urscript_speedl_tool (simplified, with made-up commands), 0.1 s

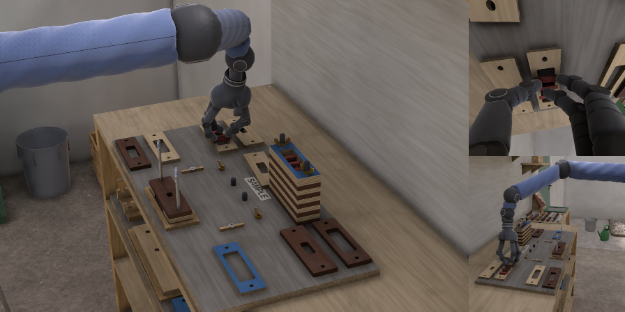R -60 966 1970, -20 94 28, -97 -15 -21, 13, tips 0 -21 176, 15 26 179, -15 3 175. Base. Camera 1025, -1 47 88, 100 3 0

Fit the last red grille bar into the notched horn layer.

speedl(in_tool([0.001, 0.000, 0.011, 0.32, -0.07, -0.12]), a=5)
rq_move(255)
set_thumb([0.000, 0.000, 0.000])
set_index([0.000, 0.000, 0.000])
set_middle([0.000, 0.000, 0.000])
set_base([0.000, 0.000, 0.00])
